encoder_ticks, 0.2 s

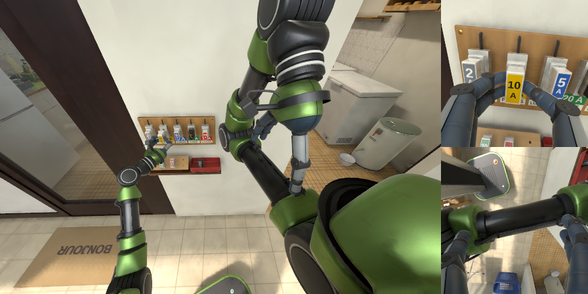R joints 4 78 131 -5 112 3, 258 -223 1312, 2 1 -100, 98 -19 1, 126, tips 0 -75 146, 12 74 147, -12 74 147. L joints -10 21 103 65 -58 41, 736 -4 1081, 94 -35 0, -35 -94 0, 15, tips 0 16 144, 12 -16 146, -12 -16 146. Torso joints 514. Base. Camera 111 -35 1530, 68 -31 -67, -41 -91 0
2098,2939,3540,1989,3318,2078,126,0,-75,146,12,74,147,-12,74,147,1936,2287,3219,2793,1388,2513,15,0,16,144,12,-16,146,-12,-16,146,514,0,0,2048

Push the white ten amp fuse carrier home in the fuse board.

2098,2939,3539,1989,3319,2077,126,0,-75,146,12,74,147,-12,74,147,1935,2295,3205,2795,1392,2507,1,0,-10,130,12,6,136,-12,6,136,514,0,0,2048
